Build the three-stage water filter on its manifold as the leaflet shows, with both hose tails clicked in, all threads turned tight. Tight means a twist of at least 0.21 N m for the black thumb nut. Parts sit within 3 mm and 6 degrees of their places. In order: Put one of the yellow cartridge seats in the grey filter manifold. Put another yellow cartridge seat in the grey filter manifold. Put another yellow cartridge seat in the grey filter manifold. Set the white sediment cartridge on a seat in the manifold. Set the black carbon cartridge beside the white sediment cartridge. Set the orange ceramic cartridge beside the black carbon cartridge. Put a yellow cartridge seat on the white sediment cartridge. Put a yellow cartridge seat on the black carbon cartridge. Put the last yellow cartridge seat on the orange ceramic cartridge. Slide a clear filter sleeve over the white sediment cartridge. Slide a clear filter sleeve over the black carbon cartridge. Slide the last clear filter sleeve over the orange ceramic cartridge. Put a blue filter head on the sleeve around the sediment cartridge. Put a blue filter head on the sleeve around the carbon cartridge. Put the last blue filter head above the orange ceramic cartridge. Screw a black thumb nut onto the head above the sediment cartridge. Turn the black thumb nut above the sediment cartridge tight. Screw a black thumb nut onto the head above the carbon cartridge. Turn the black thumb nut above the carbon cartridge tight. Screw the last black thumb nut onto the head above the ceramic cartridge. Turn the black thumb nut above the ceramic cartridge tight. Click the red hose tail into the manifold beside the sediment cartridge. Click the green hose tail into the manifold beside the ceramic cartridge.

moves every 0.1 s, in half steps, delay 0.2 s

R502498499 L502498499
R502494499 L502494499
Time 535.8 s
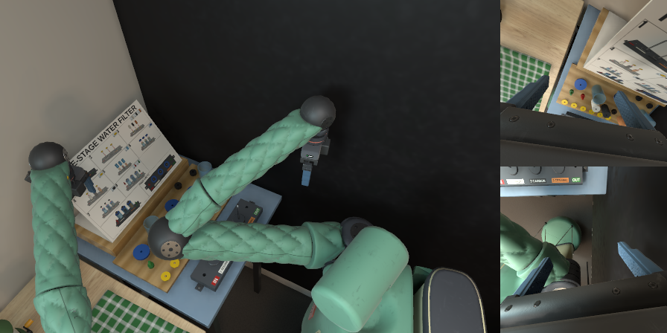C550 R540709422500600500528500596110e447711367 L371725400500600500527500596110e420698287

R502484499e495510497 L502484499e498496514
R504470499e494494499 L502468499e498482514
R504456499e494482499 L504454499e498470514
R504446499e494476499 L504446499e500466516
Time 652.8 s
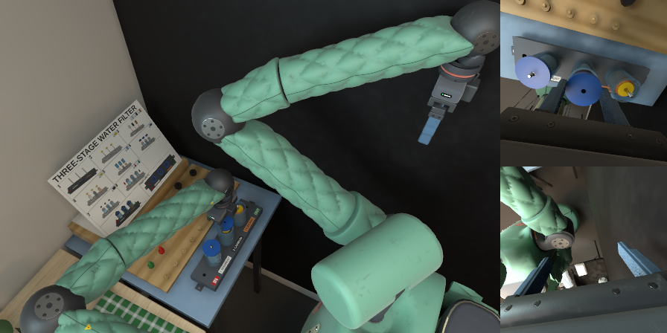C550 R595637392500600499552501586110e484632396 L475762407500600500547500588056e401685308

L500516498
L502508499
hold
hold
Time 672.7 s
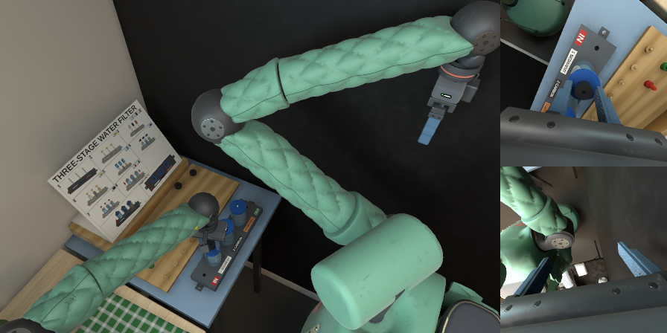C550 R595637392500600499552500586110e484632396 L464763387500600500400500500038e398671287

L502496499500390500500
L504500499500388500500e511476507
L502498500500390500500
L502496500500390500500
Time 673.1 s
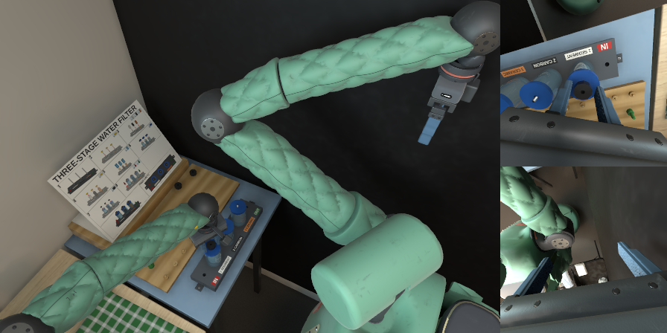C550 R595637392500600499552500586110e484632396 L464763387500600500430500429038e401664288

L500496498500386500500e515470506
L502498499500388500500
L502498499500396500500
L502498499500434500500
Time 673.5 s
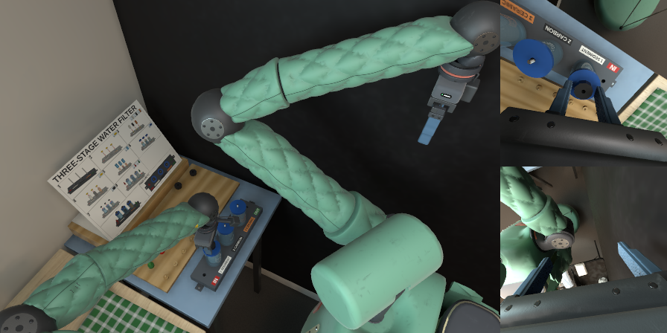C550 R595637392500600499552500586110e483632396 L464763387500600500501500400038e405656289

L502496499500474500500
hold
hold
L500498498500500500485
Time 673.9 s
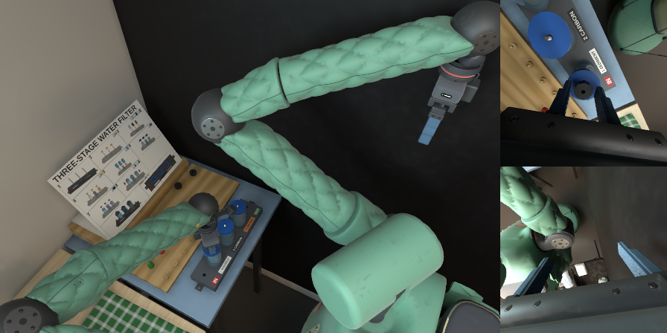C550 R595637392500600499552500586110e483632396 L465763387500600500530500405038e406654290

hold
hold
hold
L503498497500508500500
L503498497500544500493
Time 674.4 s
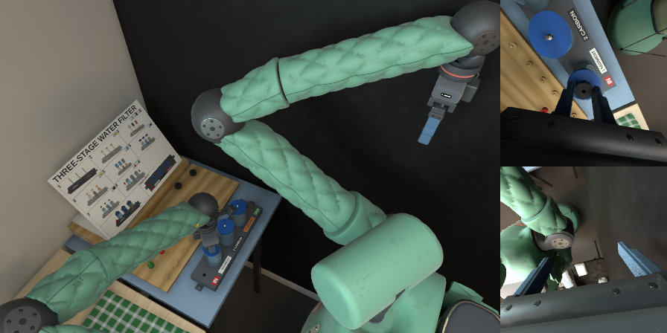C550 R595637392500600499552500586110e484632396 L464763387500600500530500405029e406654290

L502498499500584500504e484534498
L503498497500606500500
L503498497500610500500
L503498497500608500500
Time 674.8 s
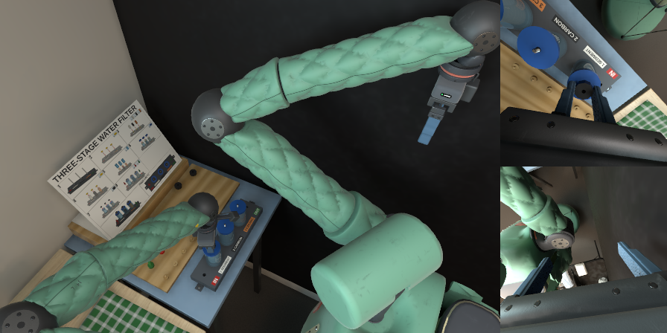C550 R595637392500600499552501586110e484632396 L464763387500600500482500402028e404658289

L503498497500608500500e482542497
L503498497500612500500
L503498497500612500500
L503498497500612500500e483540496
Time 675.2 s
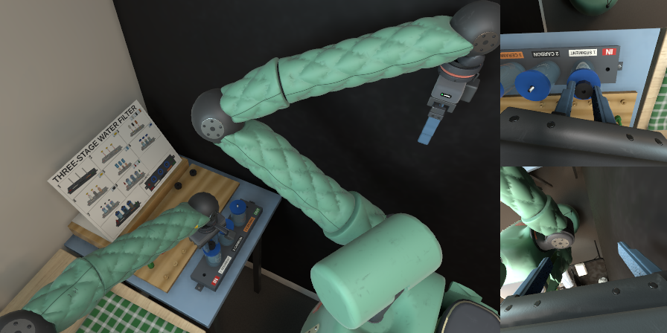C550 R595637392500600499552501586110e484632396 L464763387500600500419500441028e401665288

L503498497500612500500
L503498497500610500500
L501498496500612500500e487536495
L501498496500612500500
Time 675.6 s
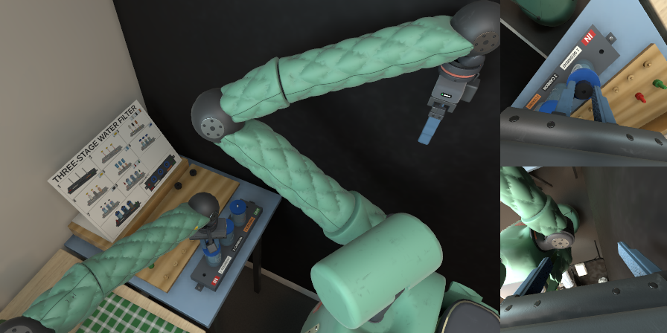C550 R595637392500600499552501586110e484632396 L464763387500600500401500515028e398672288

L501498496500610500500
L501498496500612500500e489534495
L501498496500612500500
L500498498500612500500
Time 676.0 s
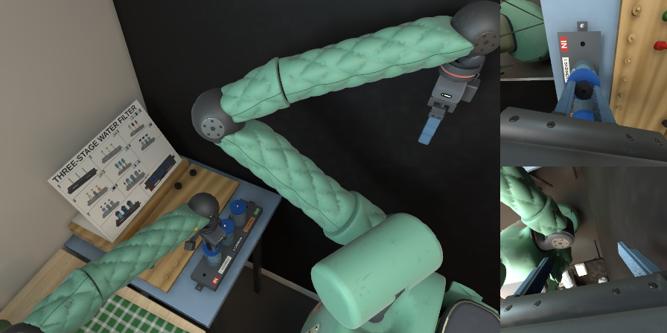C550 R595637392500600499552501586110e484632396 L464763387500600500440500580028e396677287

L500498498500610500500e492530498
L500498498500608500500
L500498498500612500500
L500498498500612500500e492528498
